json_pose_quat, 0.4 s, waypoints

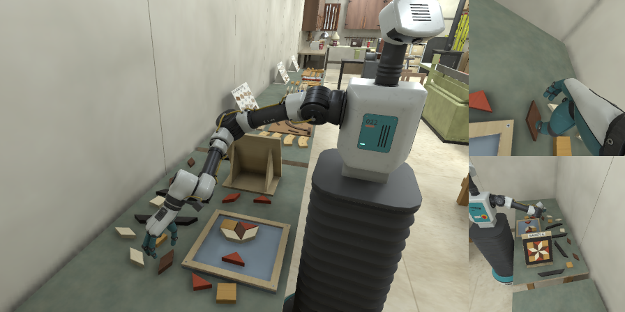R 376 -560 87, -1 0 -100, 92 -40 -1, 55, tips 14 12 124, 24 82 125, 6 82 125, -10 40 66, -22 39 60. Base. Camera 917 -92 745, -83 -35 -43, -39 92 1
{"arm": {"position": [0.376, -0.560, 0.087], "rotation": [0.002, -0.837, -0.548, 0.003], "gripper": 0.055, "thumb": [0.014, 0.012, 0.124], "index": [0.024, 0.082, 0.125], "middle": [0.006, 0.082, 0.125], "ring": [-0.010, 0.040, 0.066], "little": [-0.022, 0.039, 0.060]}, "base": [0.000, 0.000, 0.000]}

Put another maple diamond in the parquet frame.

{"arm": {"position": [0.387, -0.668, 0.075], "rotation": [-0.003, -0.723, -0.691, 0.002], "thumb": [0.014, 0.011, 0.124], "index": [0.023, 0.082, 0.125], "little": [-0.021, 0.039, 0.060]}}
